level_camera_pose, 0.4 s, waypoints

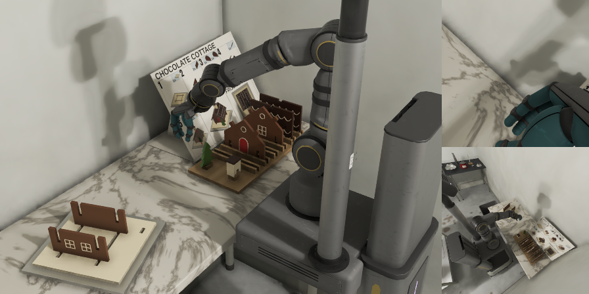R -121 748 1248, -2 100 -1, -73 0 68, 17, tips 12 24 105, 18 54 105, 3 54 105. Base. Camera 946, -2 53 85, 100 3 0
R470687562498600499427500568017t500500500i500500500m500500500 B500500500

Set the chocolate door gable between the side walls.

R486688579499600500486500599018
